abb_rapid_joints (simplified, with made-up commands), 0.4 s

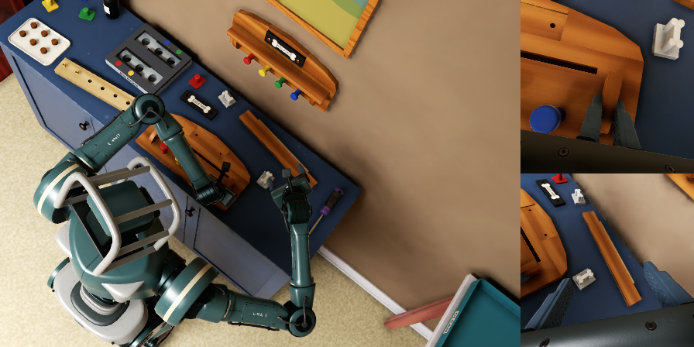R joints 55 58 -35 116 -103 68 -28, 519 -205 219, 59 49 -64, 80 -40 44, 90. L joints 105 -3 -117 104 -113 70 116, 425 -63 41, 51 1 -86, 2 -100 0, 14. Torso joints 330. Base. Camera -149 -333 1671, 39 12 -91, 61 -78 16
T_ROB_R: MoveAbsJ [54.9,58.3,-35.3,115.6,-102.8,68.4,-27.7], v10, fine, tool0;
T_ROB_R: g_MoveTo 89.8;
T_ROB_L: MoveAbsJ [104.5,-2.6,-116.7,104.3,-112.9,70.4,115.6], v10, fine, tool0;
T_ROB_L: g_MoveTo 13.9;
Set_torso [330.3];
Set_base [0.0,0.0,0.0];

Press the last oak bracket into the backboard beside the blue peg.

T_ROB_R: MoveAbsJ [54.9,58.2,-35.4,115.4,-102.9,68.4,-27.8], v10, fine, tool0;
T_ROB_L: MoveAbsJ [103.6,-2.2,-117.1,104.3,-113.1,69.5,115.3], v20, fine, tool0;
T_ROB_L: g_MoveTo 0.3;
Set_base [0.0,0.2,0.0];
